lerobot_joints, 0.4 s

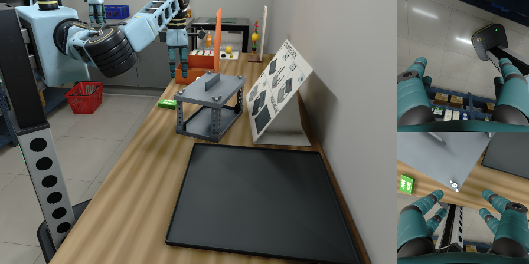R joints 70 98 -46 125 -73 107 -29, 322 -387 1108, 0 0 -100, -50 -86 0, 61, tips 19 -39 131, 19 39 131, -19 38 131, -19 -38 131. L joints 153 74 -116 127 -55 107 -64, 312 271 1173, 0 0 -100, -48 -88 0, 112, tips 19 66 131, 19 -66 131, -19 -66 131, -19 66 131. Torso joints 715. Base. Camera -192 -1187 1404, 52 70 -49, 80 -60 0
{"right_j1.pos": 69.8, "right_j2.pos": 98.5, "right_j3.pos": -45.9, "right_j4.pos": 125.4, "right_j5.pos": -73.4, "right_j6.pos": 107.5, "right_j7.pos": -29.2, "right_grip.pos": 55, "right_thumb_x.pos": 18.8, "right_thumb_y.pos": -38.7, "right_thumb_z.pos": 131.2, "right_index_x.pos": 18.6, "right_index_y.pos": 38.5, "right_index_z.pos": 131.3, "right_middle_x.pos": -18.6, "right_middle_y.pos": 37.5, "right_middle_z.pos": 131.0, "right_ring_x.pos": -18.6, "right_ring_y.pos": -37.8, "right_ring_z.pos": 131.4, "left_j1.pos": 152.7, "left_j2.pos": 73.5, "left_j3.pos": -115.8, "left_j4.pos": 127.4, "left_j5.pos": -55.3, "left_j6.pos": 107.3, "left_j7.pos": -63.6, "left_grip.pos": 100, "left_thumb_x.pos": 18.6, "left_thumb_y.pos": 66.1, "left_thumb_z.pos": 131.0, "left_index_x.pos": 18.6, "left_index_y.pos": -66.1, "left_index_z.pos": 131.0, "left_middle_x.pos": -18.6, "left_middle_y.pos": -66.1, "left_middle_z.pos": 131.0, "left_ring_x.pos": -18.6, "left_ring_y.pos": 66.1, "left_ring_z.pos": 131.0, "t1.pos": 714.6, "forward.pos": 0.0, "left.pos": 0.0, "turn_left.pos": 0.0}

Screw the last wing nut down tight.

{"right_j1.pos": 64.6, "right_j2.pos": 102.5, "right_j3.pos": -34.8, "right_j4.pos": 108.0, "right_j5.pos": -74.6, "right_j6.pos": 116.6, "right_j7.pos": -67.1, "right_grip.pos": 54, "right_thumb_x.pos": 18.6, "right_thumb_y.pos": -39.1, "right_thumb_z.pos": 131.3, "right_index_x.pos": 18.6, "right_index_y.pos": 38.3, "right_index_z.pos": 131.4, "right_middle_x.pos": -18.6, "right_middle_y.pos": 38.4, "right_middle_z.pos": 130.9, "right_ring_x.pos": -18.6, "right_ring_y.pos": -37.6, "right_ring_z.pos": 131.3, "left_j1.pos": 152.7, "left_j2.pos": 73.6, "left_j3.pos": -115.8, "left_j4.pos": 127.4, "left_j5.pos": -55.4, "left_j6.pos": 107.3, "left_j7.pos": -63.7, "left_grip.pos": 100, "left_thumb_x.pos": 18.6, "left_thumb_y.pos": 66.1, "left_thumb_z.pos": 131.0, "left_index_x.pos": 18.6, "left_index_y.pos": -66.1, "left_index_z.pos": 131.0, "left_middle_x.pos": -18.6, "left_middle_y.pos": -66.1, "left_middle_z.pos": 131.0, "left_ring_x.pos": -18.6, "left_ring_y.pos": 66.1, "left_ring_z.pos": 131.0, "t1.pos": 714.7, "forward.pos": 0.0, "left.pos": -0.2, "turn_left.pos": 0.0}
